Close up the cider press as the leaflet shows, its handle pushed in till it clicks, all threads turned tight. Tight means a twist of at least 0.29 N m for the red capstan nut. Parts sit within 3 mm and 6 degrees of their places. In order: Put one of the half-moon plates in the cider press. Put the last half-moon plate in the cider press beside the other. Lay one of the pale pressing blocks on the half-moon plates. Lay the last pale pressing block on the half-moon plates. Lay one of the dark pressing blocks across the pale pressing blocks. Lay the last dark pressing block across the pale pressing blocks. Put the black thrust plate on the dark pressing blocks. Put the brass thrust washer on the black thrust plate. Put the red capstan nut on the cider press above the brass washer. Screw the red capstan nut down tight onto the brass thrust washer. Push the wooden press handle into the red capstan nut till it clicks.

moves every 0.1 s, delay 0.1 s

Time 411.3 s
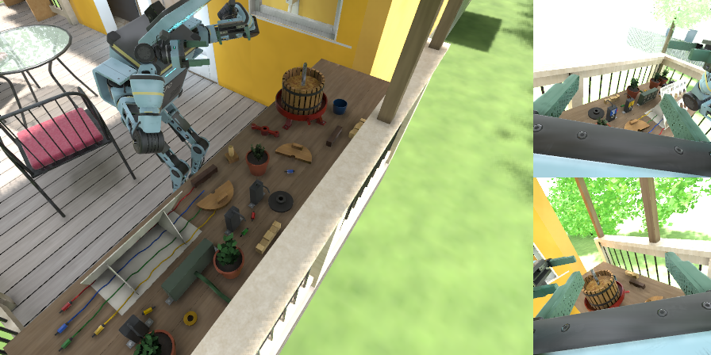C551 R445646517597508521521504402110e386703458 L466657561523508403403505478110e474695675

hold
L500499500
L501497500499500500500
L502494499496500500500
L504490498494500500500e499498501
L505486498492499501500e499496502
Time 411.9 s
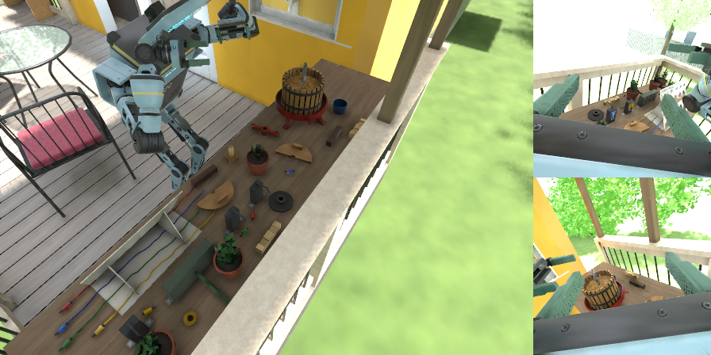C551 R445646517597508521521504402110e386703458 L466655561523505403403504477110e474696675

L506482499490499500500e499497502
L506479499489501500500e499497502
L506476499487502500500e499497502
L504475500486502499500e499497502
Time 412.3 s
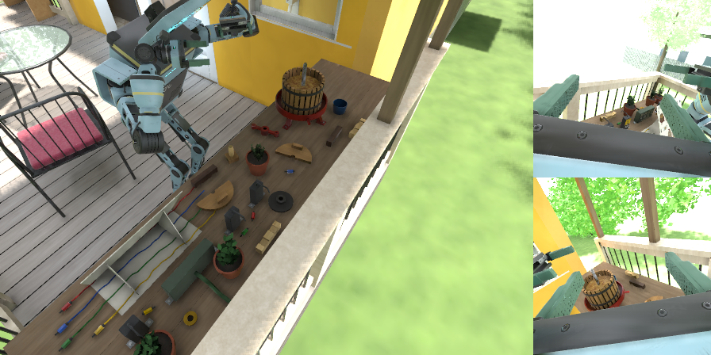C551 R445646517597508521521504402110e386703458 L468648560523491403403500477110e474694676

L502474501485504497500e499498502
L500475502485506496500e499499502
L496477503487507495500e499498503
L493480504488509494500e498495503
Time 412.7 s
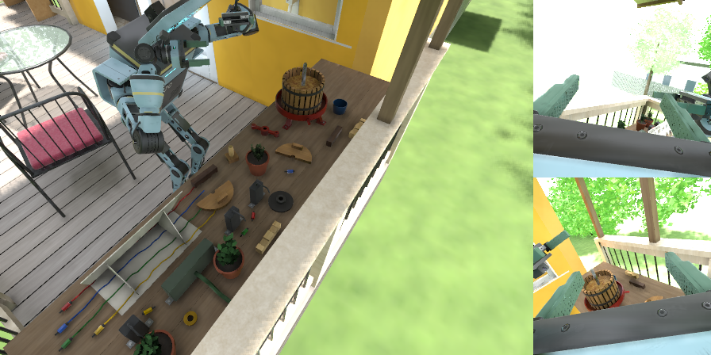C551 R445646517597508521521504402110e386702458 L469635560515467407401500484110e473692677

L489486503490511493500e498496505
L487493502494513491500e499499504
L484500502498514490500e498499503
Re500499500 L484509501501514490500e498497504
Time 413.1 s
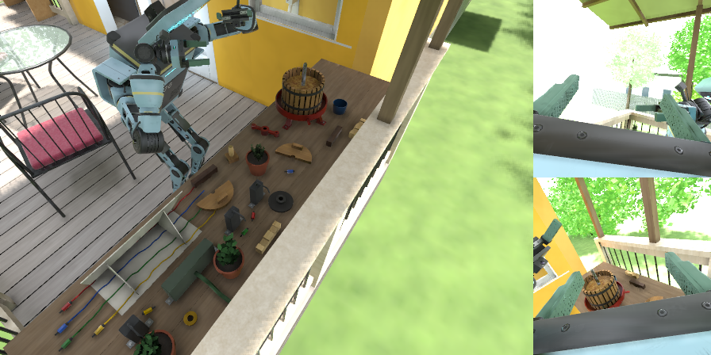C551 R445646517597508521521504402110e386703458 L464630561494456410401511502110e473691679

L484517500505514489500e498496503
L485531497512514487500e498495503
L490539498516512488500e497494505
L496546499520510490500e497495506
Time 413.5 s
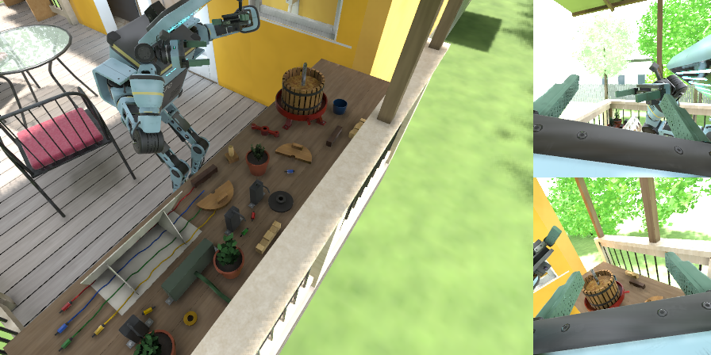C551 R445646517597508521521504402110e386702458 L458640561469470410406526524110e472689681

L501553501524508490500e498497503
L508557503526505491500e498496503
L515560506528501492500e497495505
L521561511530498493500e497495505
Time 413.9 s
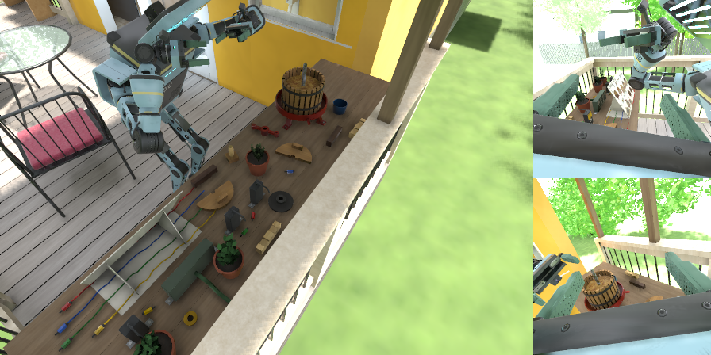C551 R445645517597508521521504402110e386702458 L459660562458502409413526541110e471688682

L527560516531495494500e498497503
L530557520530492495500e498497503
L532552524529490496500e498496502
L533546527528489496500e498496503
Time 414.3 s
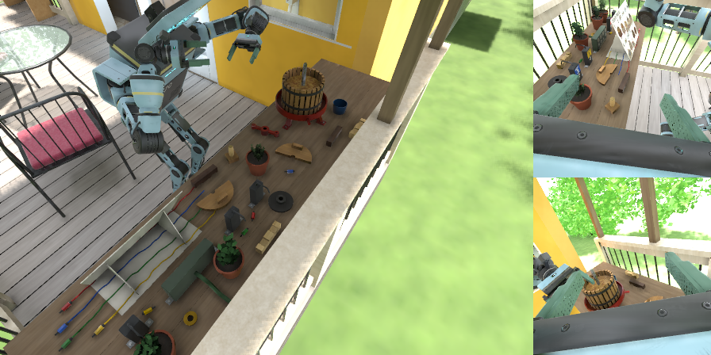C551 R445646517597508521521504402110e386703458 L470687568466545418411513544110e470687684

L533541529526488497500e498497503
L531535529523487497500e499497501
L528528528520487497500e498499502
L524523526517488497500
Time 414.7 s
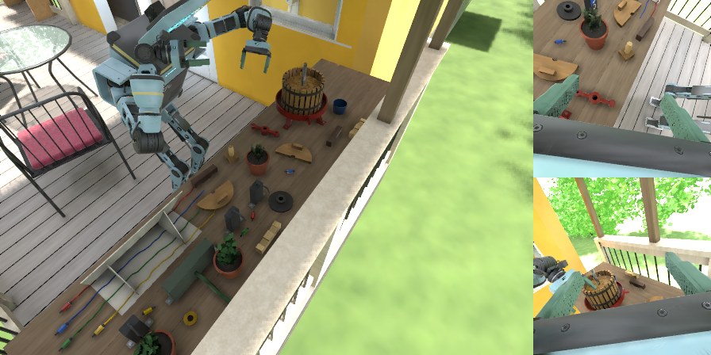C551 R445646517597508521521504402110e386702458 L484705581481575437405502530110e469686685

L520518524515490497500
L516513520512492498500
L512509515509493499500
L508506510506495499500
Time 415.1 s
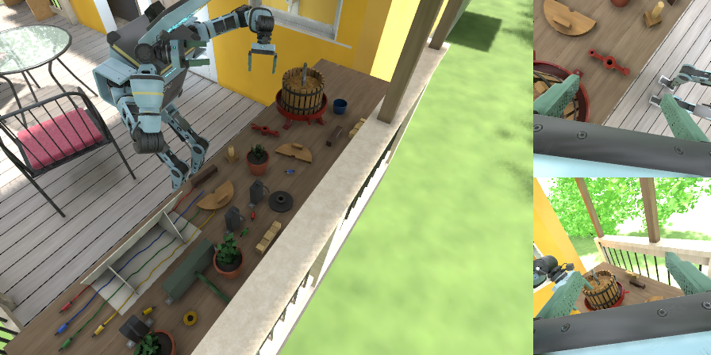C551 R445646517597508521521504402110e386702458 L493713592493588453401500515110e468685686

L504503505
hold
hold
hold
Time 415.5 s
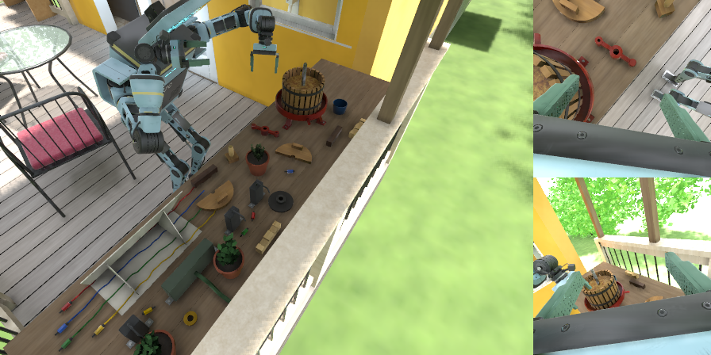C551 R445646517597508521521504402110e386702458 L495715595495591458401500511110e468685686

B500501500
B502504502
B504508503
B506512505
B508517507
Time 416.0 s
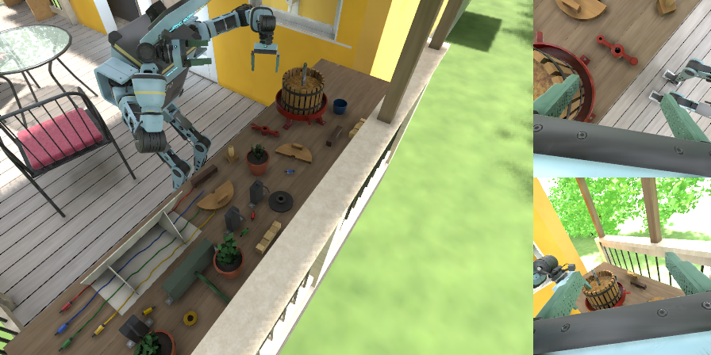C551 R447646519597508522522504402110e388702460 L497715597496591458401500510110e469685688

B510521509
B512525510
B513528511
B514531513
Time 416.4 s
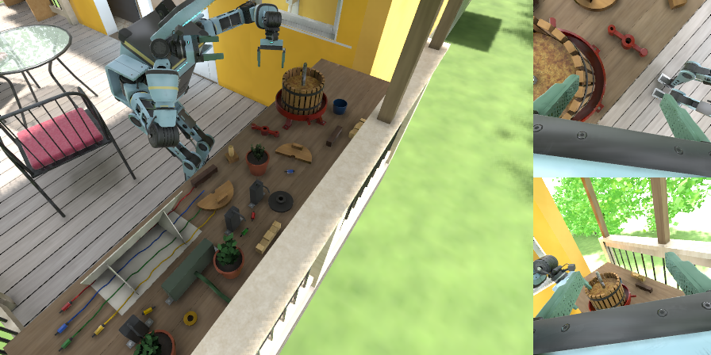C551 R458646528597508525525504403110e399702467 L505715608497591458400500507110e474685697

B516533514
B517535514
B517536515
B517538515
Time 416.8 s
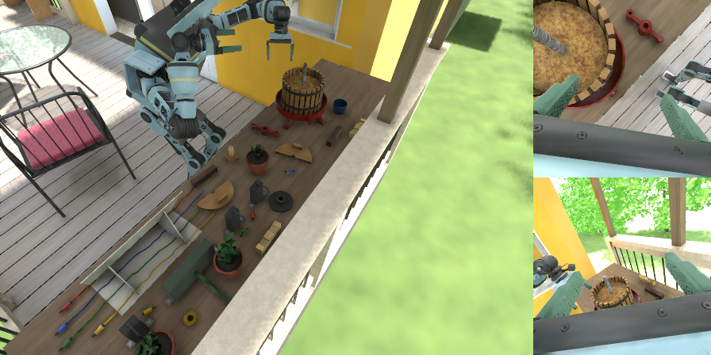C551 R473646543595508529529504404110e416702479 L517715624499591457400500503110e482685712

B517538515
B517537515
B517536515
B517535515
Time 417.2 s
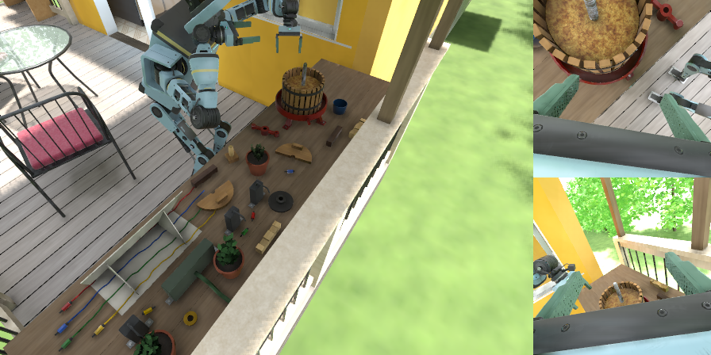C551 R491646563594508534534504406110e440702497 L531715646501590457400500498110e492685734

B516533514
B514530513
B513528511
B512524510
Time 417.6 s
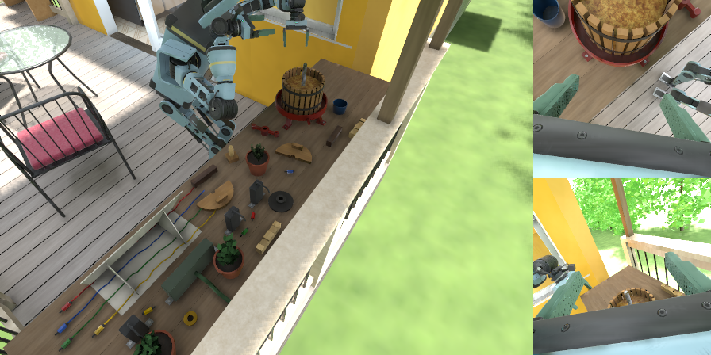C551 R504646578592508538537504407110e456702510 L541715663503590457400500494110e499685748

B510521508
B508517507
B506512505
B503507503
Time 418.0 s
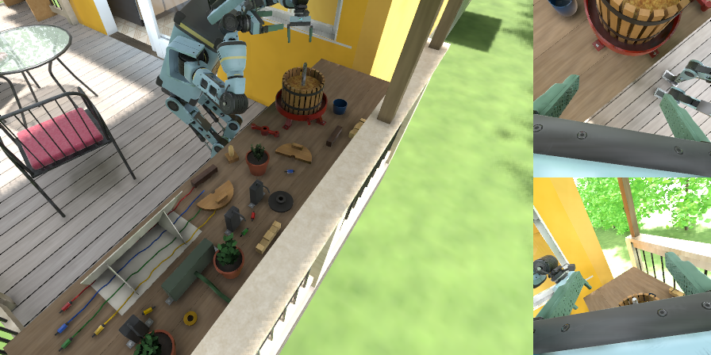C551 R511646586592508539539504408110e463702516 L546715672503590457400500492110e501685756

B501504501
hold
hold
L500500500
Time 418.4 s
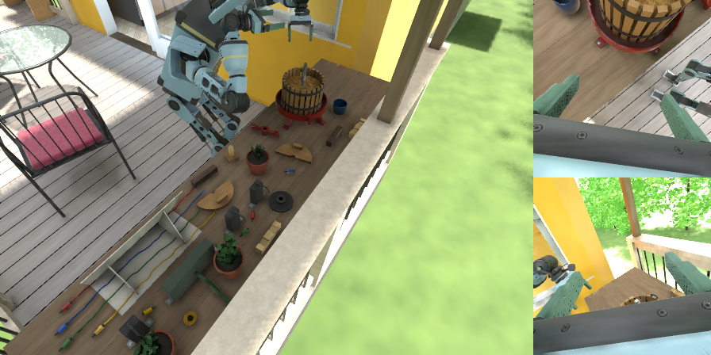C551 R512646587591508540539504408110e465702519 L546715673504590458400500492110e502685758

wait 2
R505505495500501500474
R511511488501503501500
R517522483504508504500
R520531480505512506500
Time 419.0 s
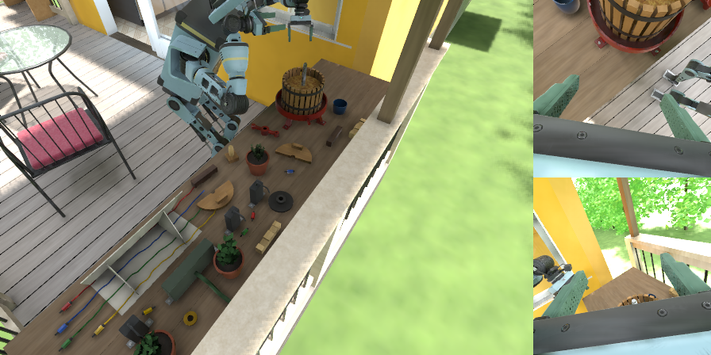C551 R515649584593509536536506407085e463707517 L546715673504590458400500492110e502685758

R520533481506515506500
R518530483507517507500
R517528485507517507500
R518527485506516507500
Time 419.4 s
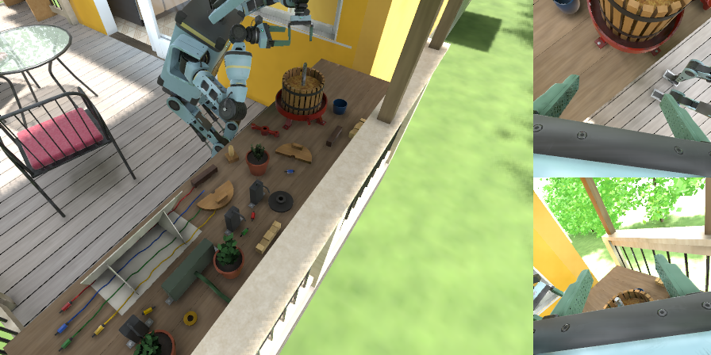C551 R523661577597515518516516403084e462713518 L546715673504590458400500491110e502685758

R518527484506516507500
R517527485507517508500e505501504
R517527486507517508500e501492497
R516527486506516507500e499487495
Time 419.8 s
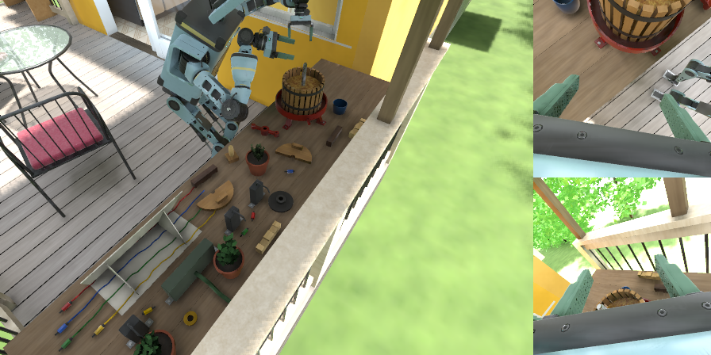C551 R531675569596526493486527405084e463714520 L546715673504591458400500492110e502685758

R516528486506516507500e500486496
R515529485507517507500e502486498
R515528486507516507500e504486500
R514529487507516508500e505486500
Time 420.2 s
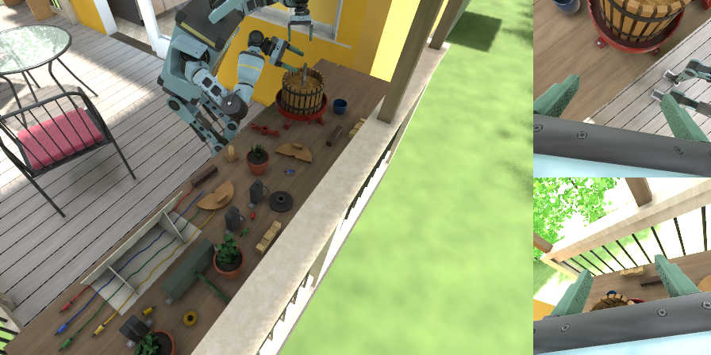C551 R538686564590536475462532413084e464709519 L546715673504590458400500492110e502685758

R512529487507516508500e506486502
R511529487506516507500e506487503
R510530487506516507500e507488505
R509531487507516507500e506489504
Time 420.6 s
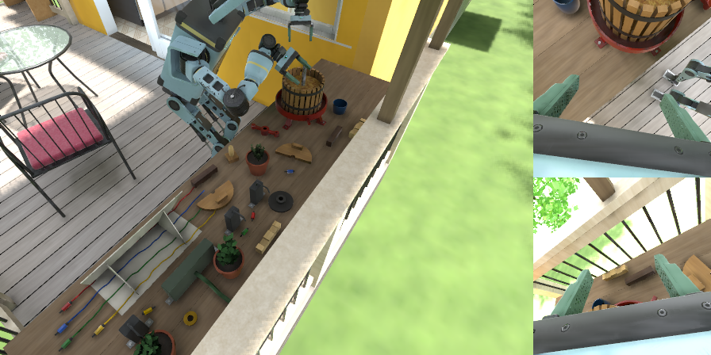C551 R544701557575550456436535431084e467702520 L546715673504590458400500491110e502685758

R507532488507516508500e507489505
R505533488507516508500e507490506
R503533489507516507500e508491508
R501532489507516507500e507492507
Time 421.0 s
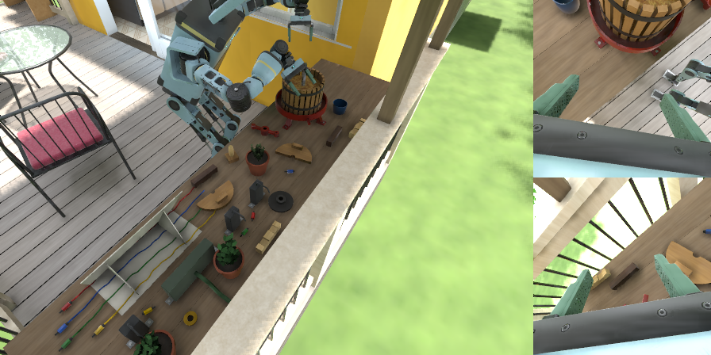C551 R546713552558561446420533451084e469699522 L546715673504591458400500492110e502685758

R500533489507516508500e507493507
R499533490506516508500e507493507
R497534490506516507500e508494508
R496533491507516507500e507495508
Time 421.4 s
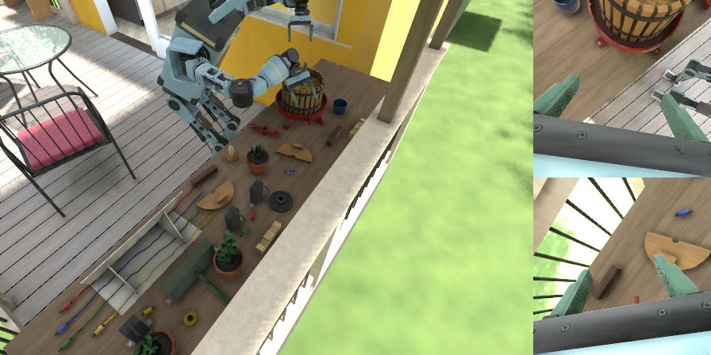C551 R546728546536572441407527476084e472696525 L546715673504591458400500492110e502685758

R496533492507516507500e506495508
R496533492507516507500e507502509
R495533492507516508500e506511509
R496533492507516508500
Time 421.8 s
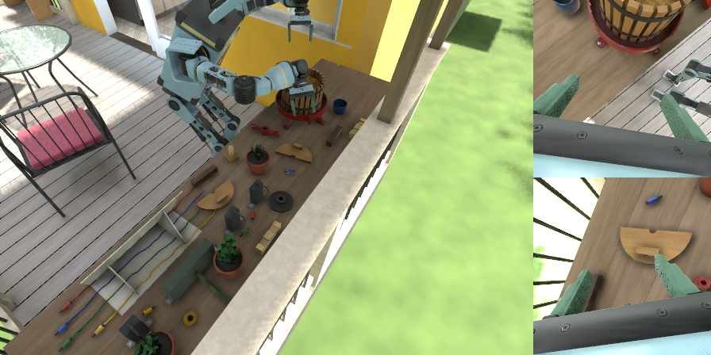C551 R544744542510581443402517506084e476696530 L546715673504591458400500492110e502685758

R497534492507517507500
R498536492506516507500
R500540492505513506500
R502544492504510504500
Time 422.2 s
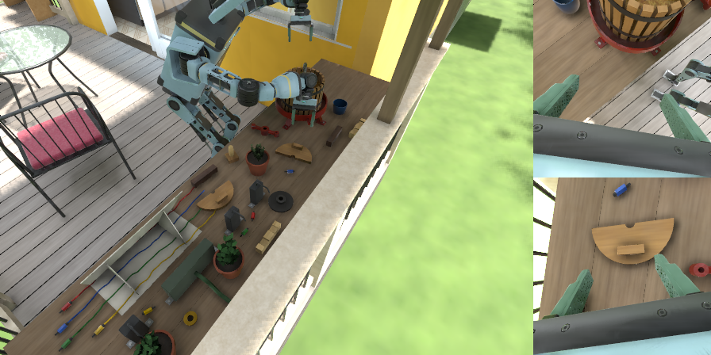C551 R543757539490586450404505528084e479702535 L546715673504591458400500492110e502685758

R502536494503506502500
R501525498
R501512500500500500500
hold
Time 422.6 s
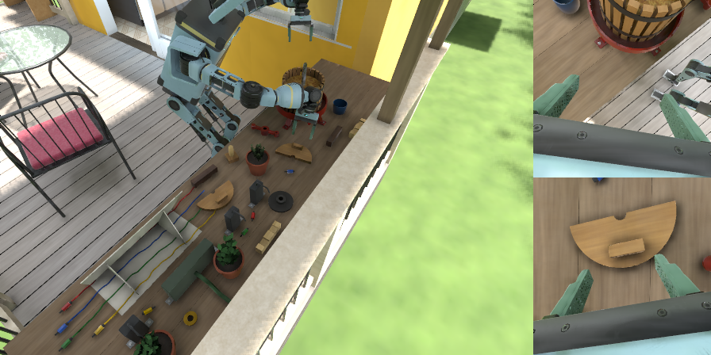C551 R544773536481588455408500538084e481710541 L546715673504591458400500492110e502685758

R500500500
hold
R499501498
R494505492500501500500
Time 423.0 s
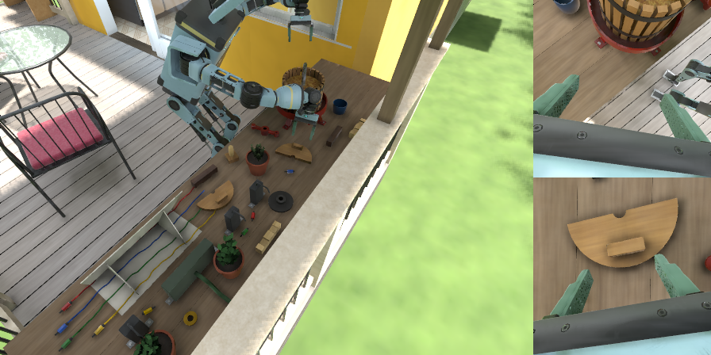C551 R544774536482587455407500538084e481711541 L546715673504590458400500492110e502685758

R489511486
R489518485500501500500
R492521486
R495517490500501500500
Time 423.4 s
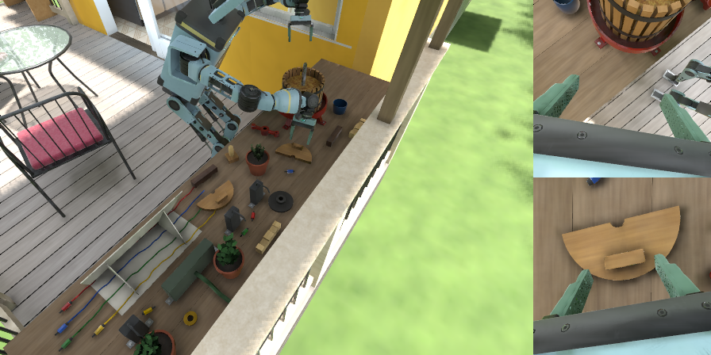C551 R540780531481587455408500539084e478714537 L546715673504590458400500492110e502685758

R497512494
R499506497
hold
hold
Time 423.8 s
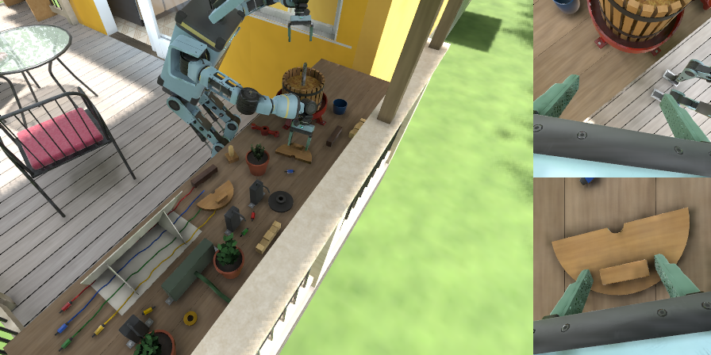C551 R539784528481587455408500540084e477715537 L546715673504590458400500492110e502685758

R500500501500500500460
R500500500500500500460
R500500500500500500460
R500500500500500500460
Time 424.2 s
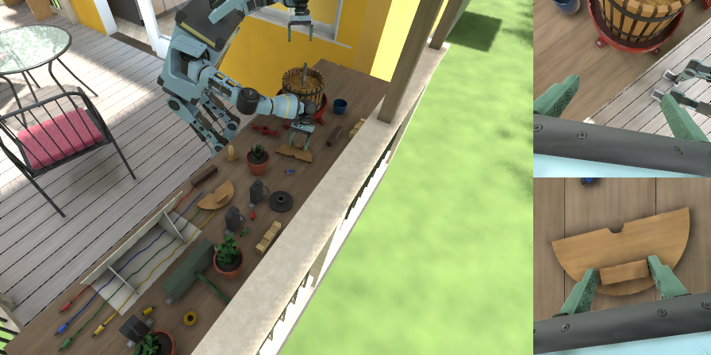C551 R539784528481587455408500540062e477715537 L546715673504590458400500492110e502685758

R500500500500500500490
R500500500500500500490
R500500500500500500490
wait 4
R500490500
R500478500500498500500
R501468499500493500500
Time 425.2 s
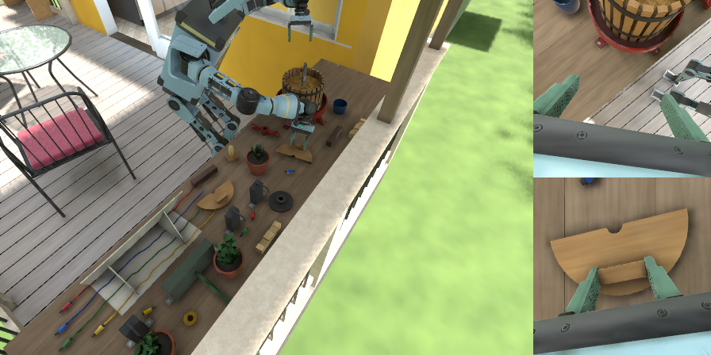C551 R538783528480587455408500540059e477715536 L546715673504590458400500492110e502685758

R501464499500488500500
R502467499500484500500
R502473500499483500500
R502478500499482500500
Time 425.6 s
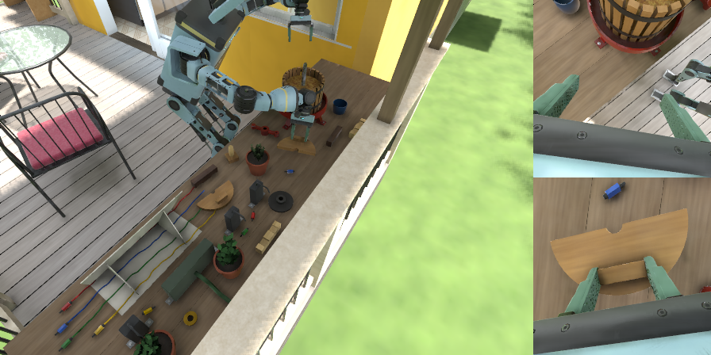C551 R539769528488588453403500524059e474707529 L546715673504590458400500492110e502685758

R502479500500482500500
R502479501500482500500
R502479502500482500500
R502479502500482500500
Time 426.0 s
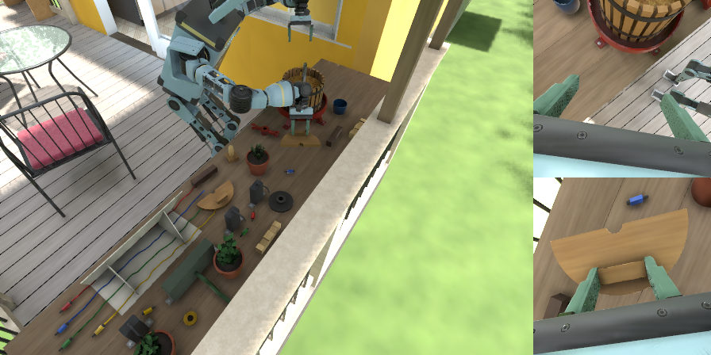C551 R540758528503588452400500493059e469701522 L546715673504590458400500492110e502685758

R502478503500481500500
R502479504499481500500e489486489
R502479505499482499500e490486490
R501480505500482500500e489489490
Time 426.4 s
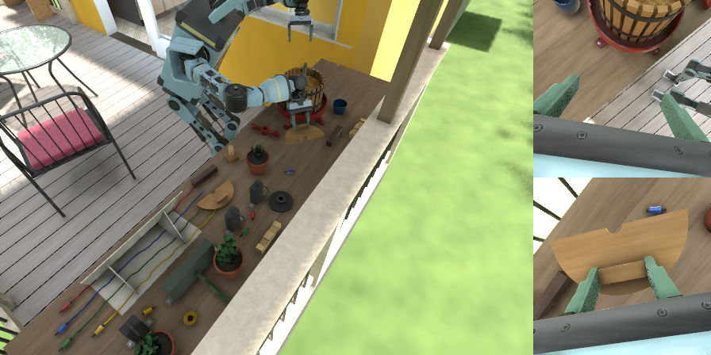C551 R541750530515587454405500468059e465697518 L546715673504590458400500492110e502685758

R501480506500482500500e489490491
R501480507500482500500
R501480508500482500500
R501480509500482500500
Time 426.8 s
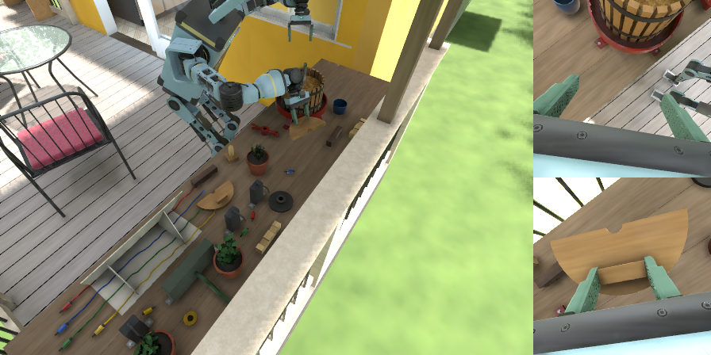C551 R542741533529588461420500440059e460691514 L546715673504590458400500492110e502685758

R501480509499482499500
R500481511500481499500
R500482511500482500500
R500482512500482500500
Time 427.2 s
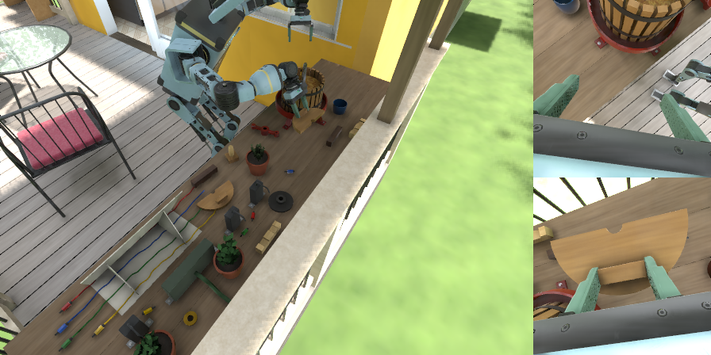C551 R542734537538587470437500422059e457689511 L546715673504590458400500492110e502685758

R500483513500482500500
R500482514500482500500
R499483515499481500500
R499484516500481499500e496494498
